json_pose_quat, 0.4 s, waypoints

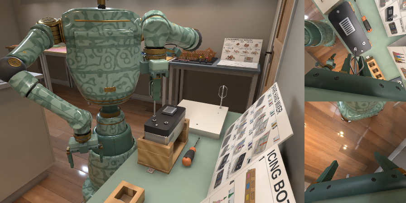R 386 -140 717, 0 0 -100, 0 100 0, 110. L 544 115 1057, 0 0 -100, 100 3 0, 22. Base. Camera 1118 -67 1283, -88 27 -38, 29 96 0
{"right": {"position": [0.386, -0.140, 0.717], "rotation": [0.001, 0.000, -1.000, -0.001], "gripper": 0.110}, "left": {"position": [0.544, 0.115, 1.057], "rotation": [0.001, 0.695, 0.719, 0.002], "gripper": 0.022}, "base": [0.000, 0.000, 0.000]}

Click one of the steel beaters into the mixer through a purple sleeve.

{"right": {"position": [0.387, -0.140, 0.717]}, "left": {"position": [0.545, 0.115, 1.050], "gripper": 0.012}}
